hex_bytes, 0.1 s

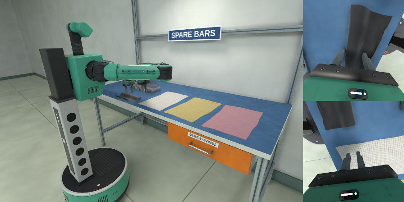R -82 439 1382, 0 100 0, 71 0 71, 20. L -238 486 1527, -1 100 0, -70 -1 -71, 58. Base. Camera 1332, -2 36 93, 100 5 0

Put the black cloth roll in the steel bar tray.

800800800800800800D1E8007F3825800800800798800800800
